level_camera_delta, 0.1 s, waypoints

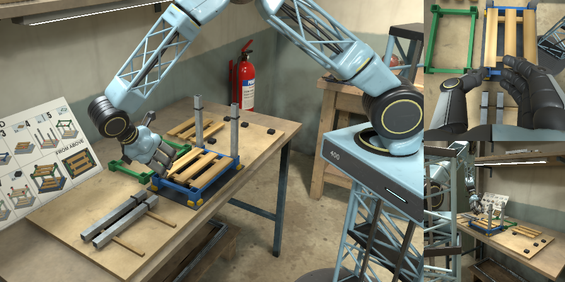R -176 582 951, 31 80 51, 83 3 -56, 28, tips 0 -27 176, 30 25 178, 0 24 178, -30 25 178. Base. Camera 718, -1 47 88, 100 2 0

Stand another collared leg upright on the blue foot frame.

R459505417465500522499t500500500i500500500m500500500r500500500 B500500500
